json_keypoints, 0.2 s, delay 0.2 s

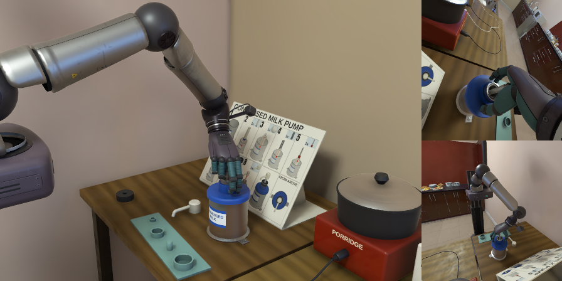R 619 4 150, 0 0 -100, -35 -94 -1, 69, tips 14 5 125, 24 88 125, 6 88 126, -10 41 65, -22 40 58. Base. Camera -54 -857 644, 55 77 -33, 81 -58 0
{"arm": {"points": [618.4, 3.2, 269.8, 634.5, 45.2, 150.0, 603.4, -37.8, 149.5], "thumb": [14.5, 4.8, 124.5], "index": [23.7, 88.4, 125.4], "middle": [5.8, 88.5, 125.8], "ring": [-10.0, 40.6, 64.7], "little": [-21.9, 39.6, 58.3]}, "base": [0.0, 0.0, 0.000]}

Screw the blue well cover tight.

{"arm": {"points": [618.0, 3.9, 270.1, 591.9, 40.4, 150.3, 643.8, -31.5, 149.9], "thumb": [14.5, 4.7, 123.7], "index": [23.7, 88.8, 125.6], "middle": [5.8, 88.4, 125.8], "ring": [-10.0, 40.6, 65.7], "little": [-21.6, 39.5, 58.7]}, "base": [-0.1, 0.0, 0.000]}
